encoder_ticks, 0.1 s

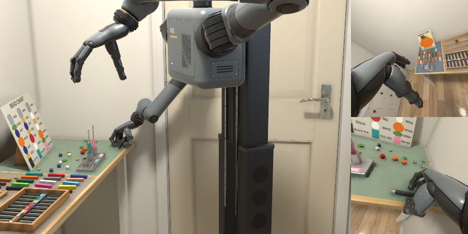R joints -51 48 1 87 27 -1 64, 184 -611 0, 22 22 -95, 65 -76 -2, 13, tips 17 26 107, 26 67 109, 6 44 75, -13 40 67. L joints 78 118 -65 128 -87 56 -143, 464 274 471, 6 -1 -100, -100 0 -6, 96, tips 17 13 122, 29 -106 123, 6 -107 125, -18 -107 121. Torso joints 804. Base. Camera 723 1417 639, -36 -90 -23, -93 38 -2
1465,2592,2055,3034,2355,2031,2772,13,17,26,107,26,67,109,6,44,75,-13,40,67,2938,3385,1306,3501,1054,2685,419,96,17,13,122,29,-106,123,6,-107,125,-18,-107,121,804,0,0,2048

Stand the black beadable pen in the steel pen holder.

1468,2592,2054,3032,2355,2031,2771,12,17,26,107,26,65,109,6,44,75,-13,41,66,2938,3385,1307,3501,1054,2685,419,96,17,13,122,29,-106,123,6,-107,125,-18,-107,121,804,0,0,2048
